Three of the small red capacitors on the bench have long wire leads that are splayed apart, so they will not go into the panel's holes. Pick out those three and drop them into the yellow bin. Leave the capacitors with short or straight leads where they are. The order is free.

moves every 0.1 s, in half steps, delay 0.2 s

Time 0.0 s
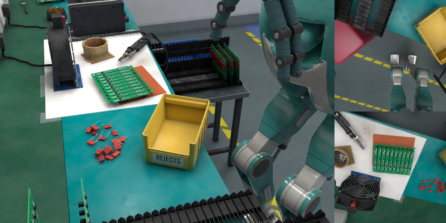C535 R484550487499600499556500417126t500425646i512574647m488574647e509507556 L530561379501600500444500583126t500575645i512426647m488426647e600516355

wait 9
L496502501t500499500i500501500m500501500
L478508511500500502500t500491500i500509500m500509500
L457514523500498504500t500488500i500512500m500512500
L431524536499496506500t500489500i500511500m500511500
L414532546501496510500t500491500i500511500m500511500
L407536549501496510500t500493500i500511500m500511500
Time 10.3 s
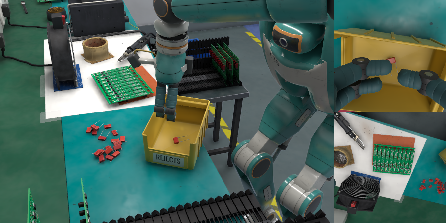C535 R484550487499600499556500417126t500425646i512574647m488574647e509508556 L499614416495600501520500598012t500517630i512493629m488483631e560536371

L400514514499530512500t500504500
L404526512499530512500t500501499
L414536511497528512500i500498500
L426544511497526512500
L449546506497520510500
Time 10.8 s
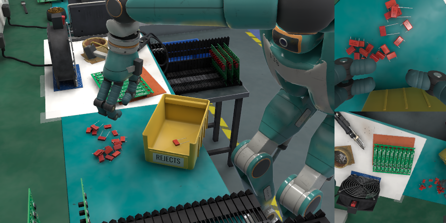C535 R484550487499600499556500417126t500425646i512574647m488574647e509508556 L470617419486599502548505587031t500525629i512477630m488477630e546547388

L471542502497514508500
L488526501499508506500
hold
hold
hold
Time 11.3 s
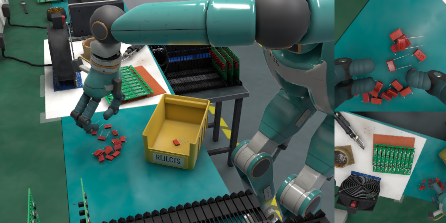C535 R484550487499600499556500417126t500425646i512574647m488574647e509508556 L463625420481598503558509581031t500525629i512477630m488477630e543555394

L498514498499492494500t500495500i500505500m500505500
L494528497499486490500
L494536499499486492500i500505500
L496532498499490494500t500497500i500504500m500504500
L500528498
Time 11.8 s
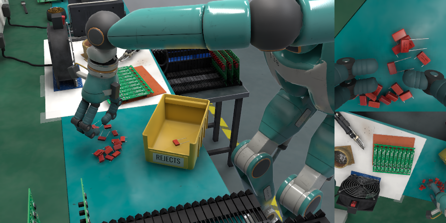C535 R484550487499600499556500417126t500425646i512574647m488574647e509508556 L462629420485599501553507585023t500521629i512480631m488480630e542557398

L500522500t500502500i500501500m500501500
L498518500t500499499i500502499m500502499
L498514500t500501500i500501500m500501500
L500508500t500498499i500502499m500502499
Lt500499500i500500501m500500501
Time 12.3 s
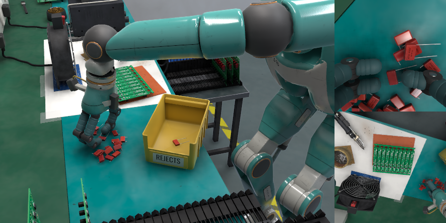C535 R484550487499600499556500417126t500425646i512574647m488574647e509508556 L462636419487599500550506586019t500519629i512484630m488483630e541563403

Lt500498500i500501500m500501500
Lt500499502i500499501m500499501
Lt500497501i500504500m500504500
Lt500496501i500505500
L500504500t500496501m500505500
Lt500497501i500505500m500505500
Lt500497501i500505500m500505500
Lt500497501i500505500
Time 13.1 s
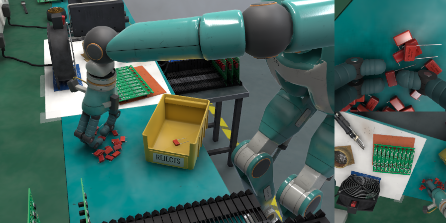C535 R484550487499600499556500417126t500425646i512574647m488574647e509508556 L462636420487599500550506586008t500514628i512489630m488488630e541563402

Lt500496500i500505500m500504500
Lt500500499i500500499m500501500
Lt500499498i500500499m500502499
Lt500497497i500501498m500504498
L500502500
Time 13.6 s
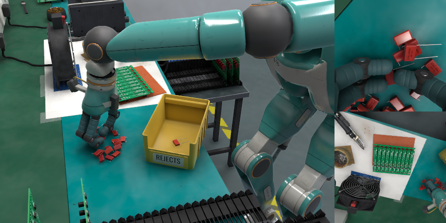C535 R484550487499600499556500417126t500425646i512574647m488574647e509508556 L462636419487599500550506586003t500512629i512494630m488490631e541563402

L500496500t500495498i500503499m500504499
L500490500
L500482500m500505498
L500478500i500502500m500507497
L500472502
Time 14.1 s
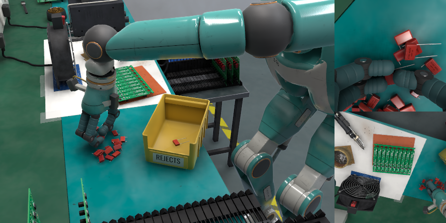C535 R484550487499600499556500417126t500425646i512574647m488574647e509508556 L462635419487599500550506586002t500511629i512496629m488490631e541562402

L500466502
L500460500
L500462500
L500476500
hold
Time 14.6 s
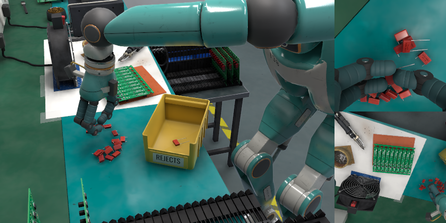C535 R484550487499600499556500417126t500425646i512574647m488574647e509508556 L462626419487599500550506586001t500512629i512498629m488490631e541557401

hold
hold
L508480499500494498500
L520458498502486496500
L543442495502478496500t500495498m500508496e520444450
L565440492503472494500e532432433
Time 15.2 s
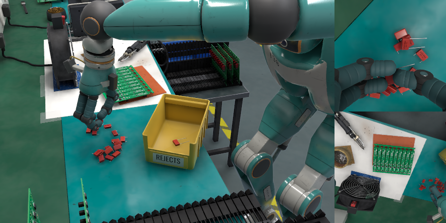C535 R484550487500600499556500417126t500425646i512574647m488574647e508508556 L463623419488599500549506587001t500512629i512498629m488490631e542555400

L578446490503470494500
L588458491503470492500
L592468489503472492500
L594482488503472492500
L594504488503470492500
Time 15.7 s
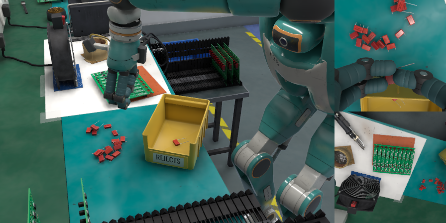C535 R484550487500600499556500417126t500425646i512574647m488574647e508507556 L480608418492600500526502596001t500511630i512498629m488490632e551539384

L588526491501470492500
L567552492501472492500e524500471
L545566496501474494500
L523562497500480496500
L508548499500486496500
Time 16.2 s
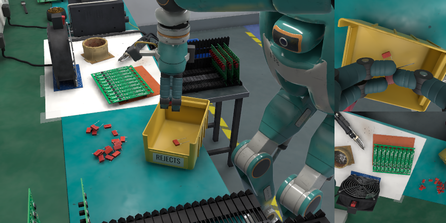C535 R484550487500600499556500417126t500425646i512574647m488574647e508507556 L503612416497600500500500600001t500511630i512498629m488490632e562534371

L502526500500492498500
hold
L500500500500500500500
hold
Lt500496498m500506496
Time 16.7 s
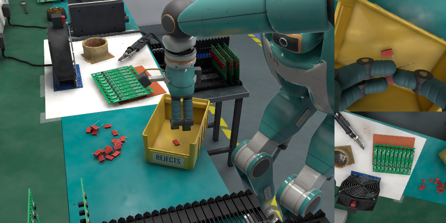C535 R484550487499600499556500417126t500425646i512574647m488574647e509508556 L506622415500600500488500599001t500511630i512498629m488490632e561538370

L500498500t500499499m500502499
L498492500500498500500t500501500i500499500m500499500
L490474503500492504500t500502500i500498500m500498500
L477458505501482510500t500504500i500496500m500496500
L448456514500472514500t500505500i500495500m500495500
L419462520502466516500t500511500i500484501m500489499
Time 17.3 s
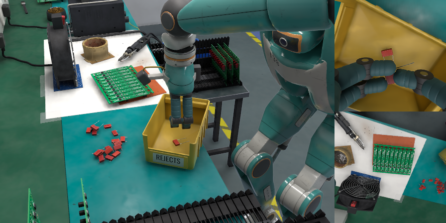C535 R484550487499600499556500417126t500425646i512574647m488574647e509508556 L505618416498600500484500599003t500513630i512497629m488489632e561535370

L400478526504464519500t500510500i500483501m500489499
L396494525506462519500i500485501
L396510525506462519500i500492501m500496500
L398522526507464521500
L406536523507466521500e462536562
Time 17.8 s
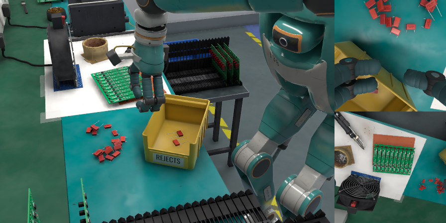C535 R484550487499600499556500417126t500425646i512574647m488574647e509507556 L484612420484599499457494590028t500524630i512480630m488478631e554536380

L419544518508468517500
L444546513508474515500
L469544508507482511500
L488526502503490506500
L496510500
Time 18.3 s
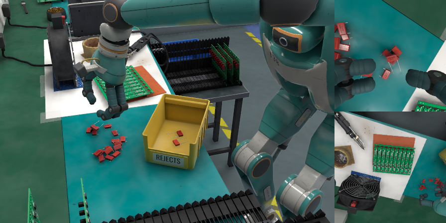C535 R484550487499600499556500417126t500425646i512574647m488574647e509507556 L461621425469595499434480572031t500525630i512477630m488477631e544546394

hold
hold
L496514500500502500500t500497499m500501499
L490526499500504500500t500495498i500502500m500503499
L490534501t500498499i500500501m500501499
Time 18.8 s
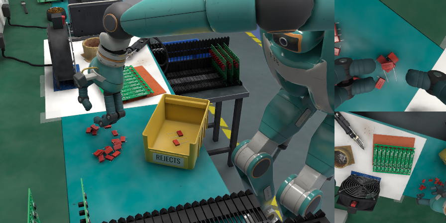C535 R484550487499600499556500417126t500425646i512574647m488574647e509507556 L459624425467594499431477569031t500525630i512477630m488477631e543549395

L492532499t500497500i500502500m500502500
L496528500t500497499i500503499m500503499
L498522500t500496498
L500516500t500502500i500500501m500499500
L500514500t500502501i500500501m500500501
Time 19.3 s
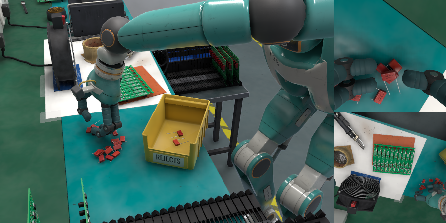C535 R484550487499600499556500417126t500425646i512574647m488574647e509507556 L457632425467594499433477570025t500521629i512479630m488479630e542555397

L500508500
Lt500501501m500500501
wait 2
L500504500t500495500i500505500m500504501
hold
Li500505500
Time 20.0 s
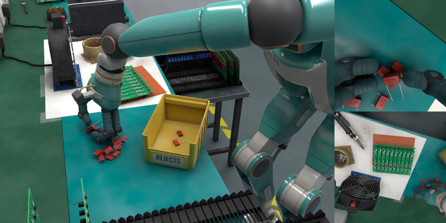C535 R484550487499600499556500417126t500425646i512574647m488574647e509507556 L457634425467594499432477570024t500521629i512480631m488480630e542556397

Lt500497500i500505500m500504501
Li500505500m500504501
Lt500497500i500505500m500504501
Lt500499500i500505500m500505500
Lt500502500i500505500m500499500
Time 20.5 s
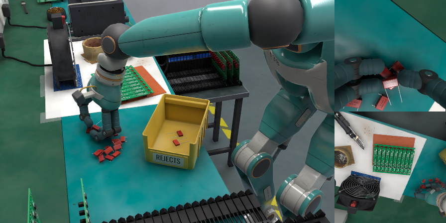C535 R484550487499600499556500417126t500425646i512574647m488574647e509507556 L457635425467594499432477570013t500516629i512487631m488485630e542556397

Li500505500
Li500505500
Lt500497499i500500499m500502500
Lt500494498i500501498m500504499
L500496500t500493497i500501498m500505499
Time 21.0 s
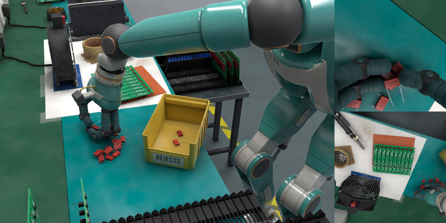C535 R484550487499600499556500417126t500425646i512574647m488574647e509507556 L457635425467594499433477570010t500518630i512494631m488486630e542556397

L500488500
L498482500t500495498i500502499m500505498
L498478500t500497499i500501500m500505499
L500472500t500498499i500499501m500503499
L500464500
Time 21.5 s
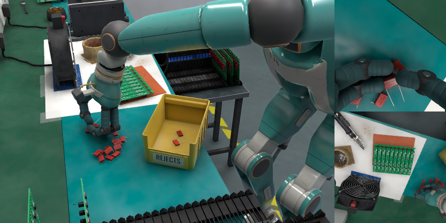C535 R484550487499600499556500417126t500425646i512574647m488574647e509507556 L457632425467594499433477570006t500514629i512495629m488487630e542555397

L500460500
L500462502
L500476500
hold
L500500500
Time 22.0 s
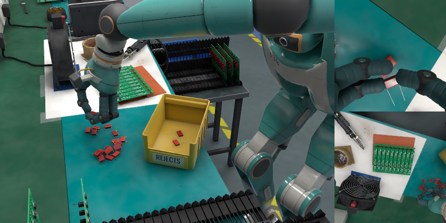C535 R484550487499600499556500417126t500425646i512574647m488574647e509507556 L457624425467594499433477570007t500515630i512494630m488487630e543550396

L500500500
L502496500498502500500
L510478497497508496500
L523458493495514493500
L548444488495520489500
L572442485494526485500
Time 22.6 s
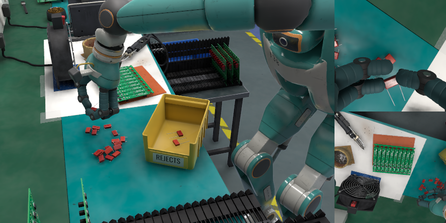C535 R484550487499600499556500417126t500425646i512574647m488574647e509507556 L458621425468595499434479572007t500515630i512494630m488487630e543548396

L587448481492528483500m500503499
L595460480492528483500t500497498
L600472476494528483500i500501500m500504499
L602486474496530483500t500496497i500501499e545468445
L600508476496530481500t500495497i500502499m500505498
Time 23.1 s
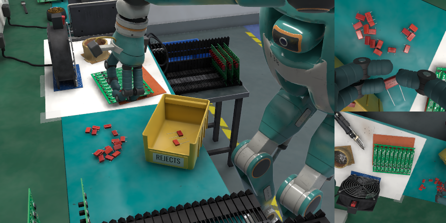C535 R484550487500600499556500417126t500425646i512574647m488574647e509507556 L477607421479598499450490586007t500515630i512494630m488487630e552535383

L594528477496530481500
L575552481498528484500
L552566486498524486500
L527564493499520488500t500495498
L510552497499516492500t500497499i500499501m500504499
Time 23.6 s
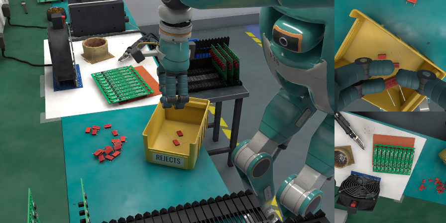C535 R484550487499600499556500417126t500425646i512574647m488574647e509507556 L502611416493600500475499597005t500514630i512496629m488488630e562533370

L502528498
L500510500500502498500t500497498
Lm500503499
hold
Lt500497498m500502499
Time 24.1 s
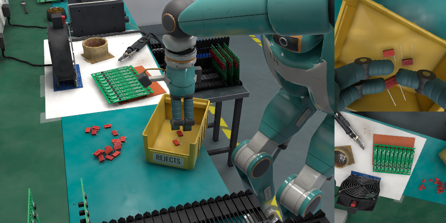C535 R484550487499600499556500417126t500425646i512574647m488574647e509507556 L506622415500600500486500599006t500514631i512495630m488488630e561539369

L500496500t500499500m500501500
L500492500t500501500i500499500m500499500
L500478500t500502500i500498500m500498500
L502458502t500504500i500496500m500496500e505472505
L500434502t500505500i500495500m500495500
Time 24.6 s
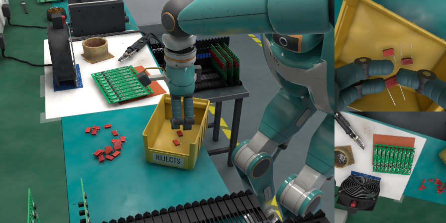C535 R484550487499600499556500417126t500425646i512574647m488574647e509507556 L506620415500600500486500599007t500515631i512495630m488487630e561538369

L500416500t500511499i500483500m500488500
L500408498t500515500i500480501m500484500
L500410500t500511500i500481501m500488500
L500428500
L500452500
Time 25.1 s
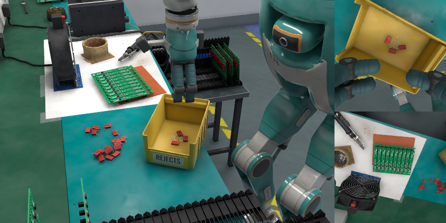C535 R484550487499600499556500417126t500425646i512574647m488574647e509507556 L506601415500600500486500599034t500528631i512478630m488474631e565529370

L500476502
L500492500t500500499
hold
hold
hold
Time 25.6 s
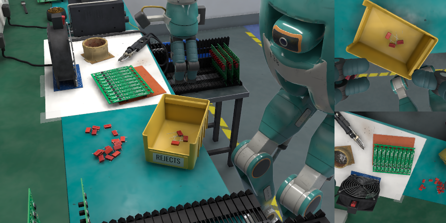C535 R484550487499600499556500417126t500425646i512574647m488574647e509507556 L506591415500600500486500599044t500532630i512470631m488470631e566524370

hold
hold
hold
hold
hold
